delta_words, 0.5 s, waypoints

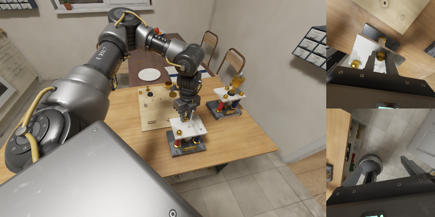R 578 373 53, 0 100 0, 76 0 -65, 110. L 109 479 371, 6 99 -11, 88 0 47, 27. Base. Head 41 48. Camera 638, 0 74 67, 100 0 0

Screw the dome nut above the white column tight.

R right 1 near 1 L right 1 up 1 cw 3 close 15 B500500500
